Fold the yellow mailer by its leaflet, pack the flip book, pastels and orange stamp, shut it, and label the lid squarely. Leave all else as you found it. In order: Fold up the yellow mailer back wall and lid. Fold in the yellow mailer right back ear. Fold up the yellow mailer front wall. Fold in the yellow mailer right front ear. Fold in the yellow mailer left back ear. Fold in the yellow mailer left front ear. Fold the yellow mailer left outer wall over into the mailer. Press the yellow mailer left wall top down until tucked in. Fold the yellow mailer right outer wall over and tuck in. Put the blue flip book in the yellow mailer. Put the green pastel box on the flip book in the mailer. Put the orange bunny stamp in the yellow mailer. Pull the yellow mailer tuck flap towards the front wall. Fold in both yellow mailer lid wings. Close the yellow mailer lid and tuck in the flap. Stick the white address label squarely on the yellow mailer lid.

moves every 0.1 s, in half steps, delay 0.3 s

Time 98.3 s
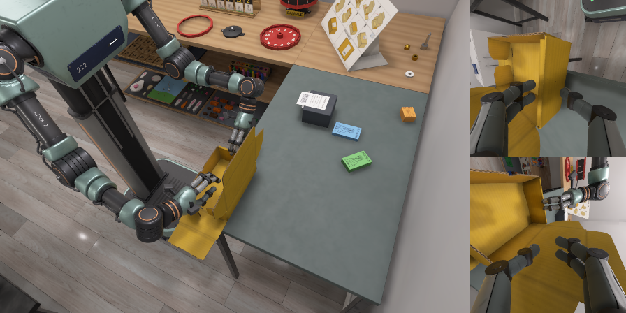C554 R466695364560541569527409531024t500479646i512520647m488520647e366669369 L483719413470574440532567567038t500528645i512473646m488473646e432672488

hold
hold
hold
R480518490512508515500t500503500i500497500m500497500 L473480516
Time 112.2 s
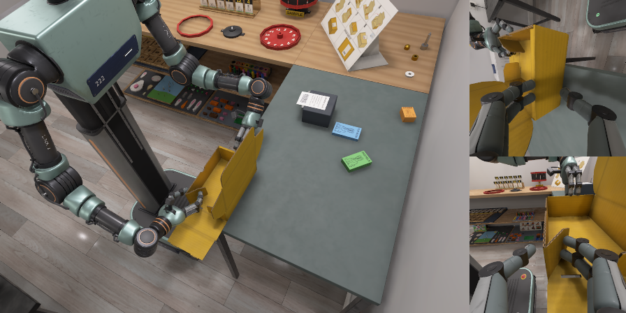C554 R441727374544531584589500453042t500471645i512532647m488528646e352678361 L487721414466565432531576557038t500528645i512473646m488473647e435678485

R462500433498510496500t500505500i500496500m500495500 Lm500511498
R456498439486508489500t500511500i500489500m500488500 Li500515497
R461494454472504477500t500506499i500495499m500495499
R467494467463500469500t500502500i500497500m500497500
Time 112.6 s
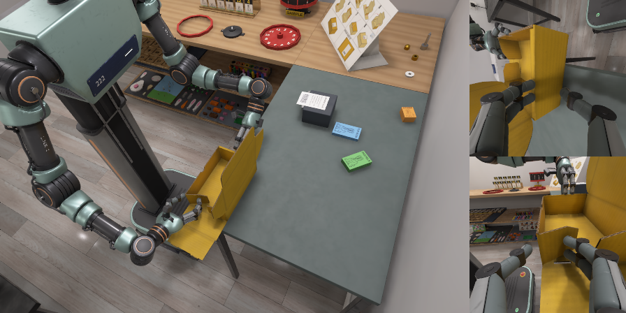C554 R439727366546531583587500452048t500467645i512532647m488533647e352677357 L487721414465565432531576557038t500528645i512473646m488473646e435678485

R468494472458496466500t500502500i500498500m500498500
R470492473456496465500t500511497i500492498m500491498
R471492474457496463500t500503500i500497500m500497500 Lm500512498
R470494476459496464500t500505499i500496499m500495499
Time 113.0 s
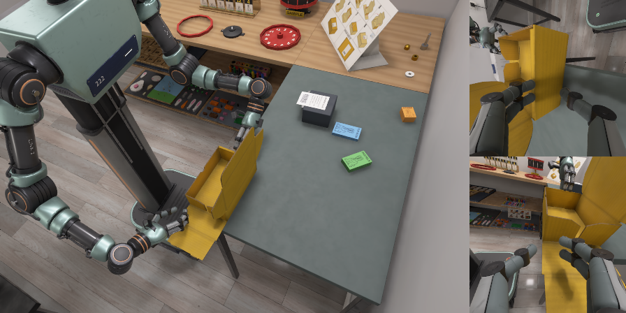C554 R431726355554539575584473453035t500474645i512526646m488526647e340671350 L487721414466565432531576557038t500528645i512473646m488473646e435678485

R470496476458496466500t500510497i500491498m500491498
R471496474456496465500t500501500i500499500m500499500
R471494474456494465500t500495502i500502501m500502501
R470494473454494464500
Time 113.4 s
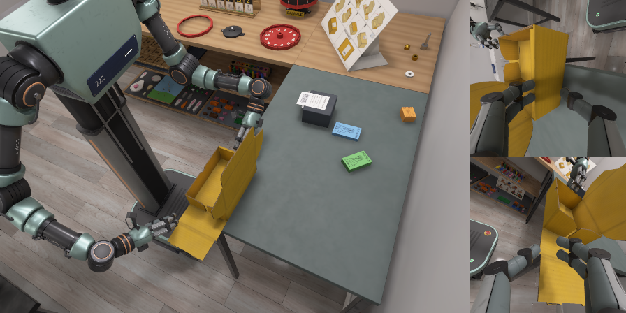C554 R424725349564545563573439470023t500481644i512521646m488520646e327662345 L487721414466565432531576557038t500528645i512473646m488473646e435678485

R471496474455496462500m500503501
R471496474455496462500
R473496476459496467500
R484496485472496480500
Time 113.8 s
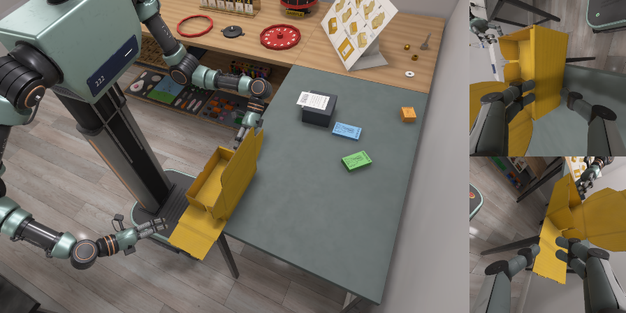C554 R418724343574545550554416497024t500479645i512520646m488520646e318652341 L487721414466565432531576557038t500528645i512473646m488473646e435678485

R495498497
hold
hold
hold
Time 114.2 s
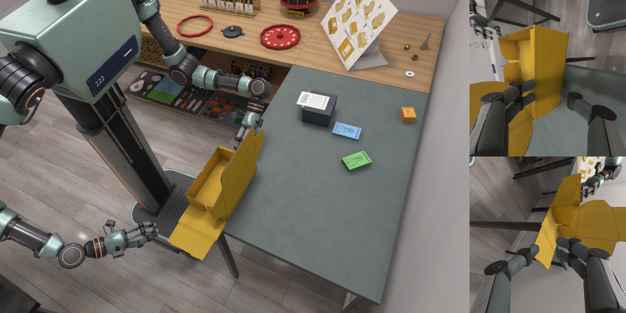C554 R413723338581541542536409519026t500478646i512521646m488521647e313646340 L487721414466565432531576557038t500528645i512473646m488473646e435678485

Li500516497
R504500500
R507500500
hold
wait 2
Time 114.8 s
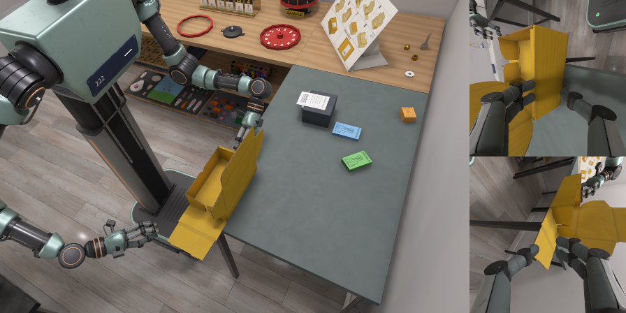C554 R413723338581541542536409519026t500478646i512521646m488521647e313646340 L487721414466565432531576557038t500528645i512473646m488473647e435678485

R503526499500502500500
R507552497
R517550499
R529534499500500500500
R539516499
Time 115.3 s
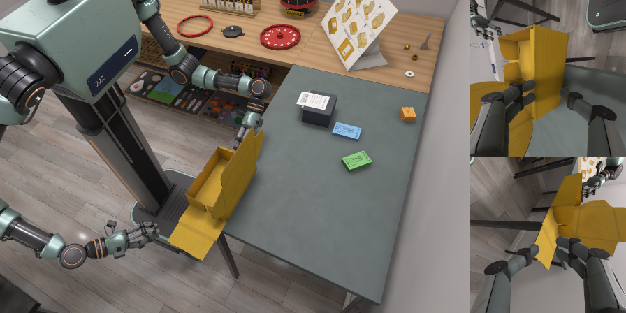C554 R414726338581541542536409519026t500478646i512521646m488521647e314649342 L487721414466565432531576557038t500528645i512473646m488473647e435678485

R546504499
R550500499
R548496500t500496500i500504500m500504500
R537474502500494500500t500492500i500508500m500508500
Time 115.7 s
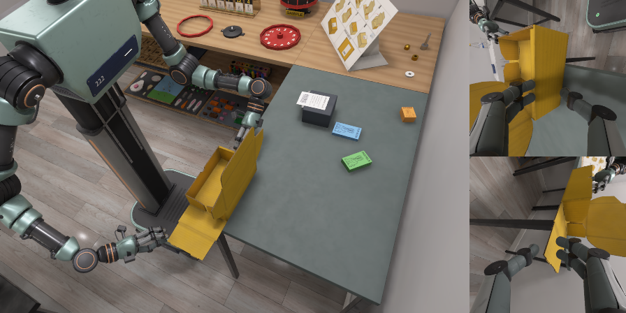C554 R419734338582540542536408518026t500478646i512521646m488521647e321660348 L487721414466565432531576557038t500528645i512473646m488473647e435678485

R525450506501488498500
R517440506502486497500
R517442506503486495500t500497500i500504500m500504500
R522444510505484492500t500492499i500508500m500508500
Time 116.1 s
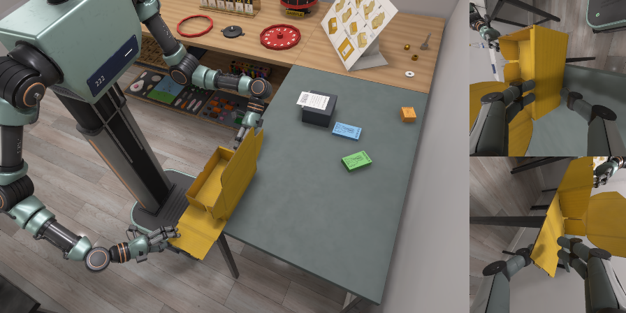C554 R429732338581540543535408519033t500474646i512524646m488524647e327664348 L487721414466565432531576557038t500528645i512473646m488473647e435678485

R527446513506482490500t500491499
R532448513509480487500t500493499
R535448515511480486500t500496500
R536454518514480485500t500499500 Li500514498m500510498
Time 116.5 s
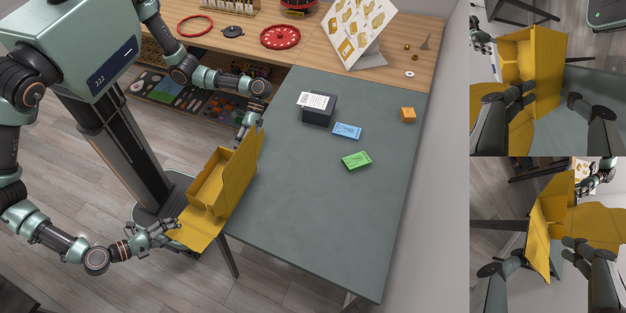C554 R432719339577536553530407520047t500467646i512531646m488531647e327660343 L487721414466565432531576557038t500528645i512473646m488473646e435678485

R536460521514478485500t500502500
R540466523517474485500t500503500 Li500513498m500509499
R540474526517474485500t500504500 Lm500508499
R543480530520474484500t500505500 Li500512498
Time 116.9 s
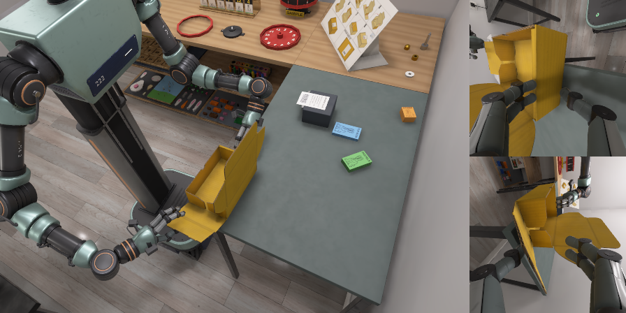C554 R439708343571524566518403516061t500458645i512535646m488535647e335663341 L488721414466565432531576557036t500528645i512475646m488475646e435678486

R541486533522476483500 Lm500508499
R538492534522478483500t500504500 Li500512498m500508499
R535496534522480483500t500504501 Lm500508499
R524498522515488491500 Li500512498m500508499
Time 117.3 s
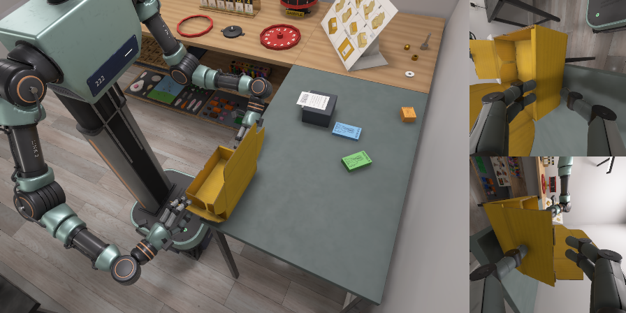C554 R447702349559506581504400505058t500460645i512536646m488536647e352671345 L487721414466565432531576557037t500528645i512474646m488474646e435678486

R509504508m500499500 Li500512498
R500524500i500499500
R498542499497500501500
R500550500493500503500
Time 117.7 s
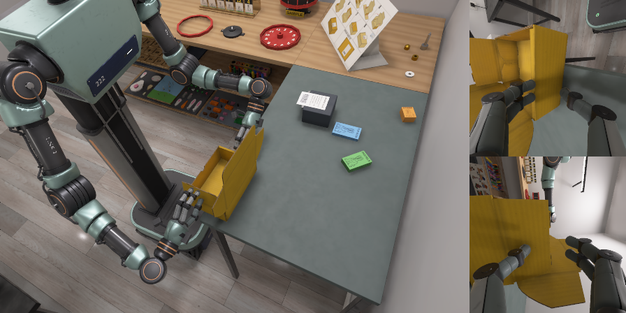C554 R453700355547488587494401489054t500464646i512536646m488536647e369674349 L487721414465565432531576557039t500528645i512473647m488472647e435679485

R501548503490500505500t500498499 Li500514497
R503536507482500510500t500496500 Lm500510498
R505526508477500514500t500493500
R503514507484500511500t500494501 Lm500511498
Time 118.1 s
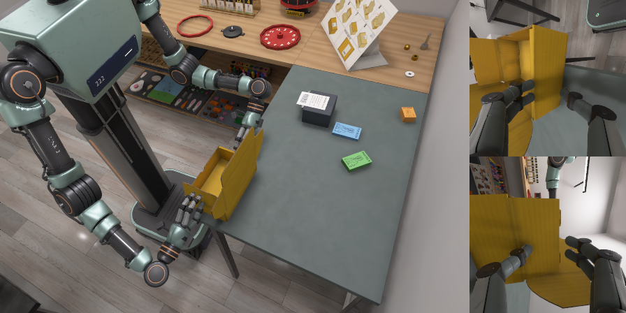C554 R453708355547489588495401491050t500468646i512535646m488535647e375673348 L487721414466565433531576557039t500528645i512472647m488472647e435678485

R501506503492500505500 Li500515497
hold
Rt500501500
hold
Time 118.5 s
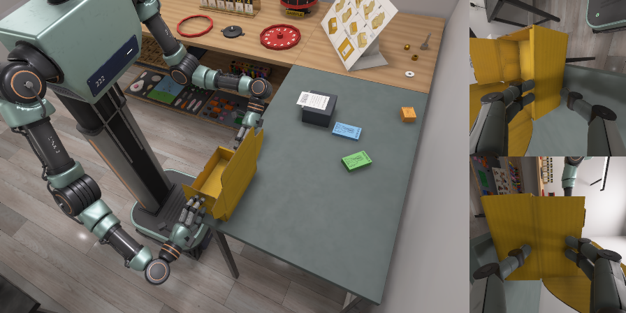C554 R453714356547504588502400504054t500464645i512535646m488535647e373674349 L487721414466565432531576557039t500528645i512472647m488472647e435678485

Rt500502500m500499500 Lm500511498
hold
R499500502 Li500515496
hold
Lm500512498
hold
Li500515497
R502500504491500506500t500502500i500499500m500498500
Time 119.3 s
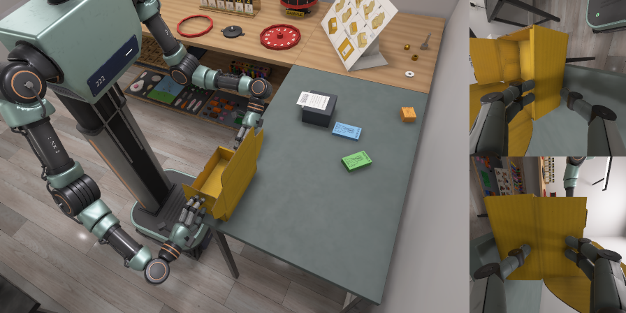C554 R453714356547505588502400504054t500464646i512535646m488535647e372674349 L487721414466565432531576557038t500528645i512472646m488473646e435678485

R505504510474500514500t500509498i500494499m500494499
R506506513464500520500t500515496i500489498m500489498 Li500516497
R506506513464500520500t500522493i500483496m500482496
R507508512467500519500t500522493i500482496m500480496
R506510509471500515500t500515496i500486498m500483497
